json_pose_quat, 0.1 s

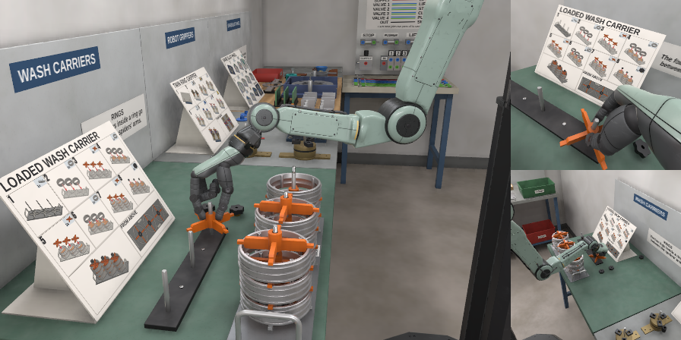R 645 215 65, -4 34 -94, 100 10 0, 7, tips 20 37 149, 21 74 150, 8 52 78, -13 50 69. Base. Camera 369 1184 543, 16 -92 -35, -99 -16 -2
{"arm": {"position": [0.645, 0.215, 0.065], "rotation": [0.128, -0.661, -0.730, -0.115], "gripper": 0.007, "thumb": [0.020, 0.037, 0.149], "index": [0.021, 0.074, 0.150], "middle": [0.008, 0.052, 0.078], "ring": [-0.013, 0.050, 0.069]}, "base": [0.000, 0.000, 0.000]}

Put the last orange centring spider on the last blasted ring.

{"arm": {"position": [0.645, 0.215, 0.103], "rotation": [0.129, -0.661, -0.730, -0.114], "gripper": 0.000, "thumb": [0.021, 0.050, 0.145], "index": [0.023, 0.062, 0.146], "middle": [0.008, 0.053, 0.077], "ring": [-0.013, 0.050, 0.068]}}
